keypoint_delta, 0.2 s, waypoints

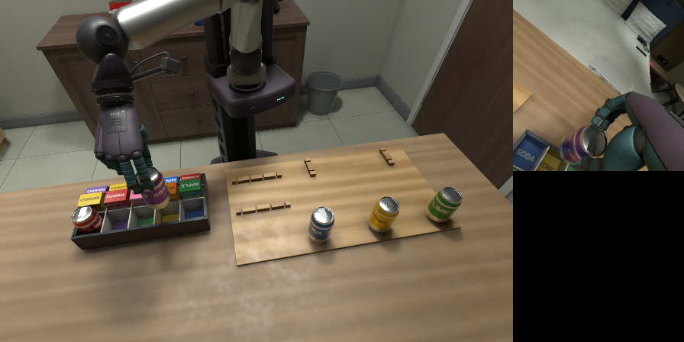R -224 400 359, 0 100 0, 17 0 -98, 44, tips 16 17 124, 24 75 126, 7 75 125, -11 42 56, -22 41 51. Base. Camera 623, -2 74 67, 100 3 0

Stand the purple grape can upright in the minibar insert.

R425506501501500485496500514t501523495i499488498m499488496r500500500l500500500
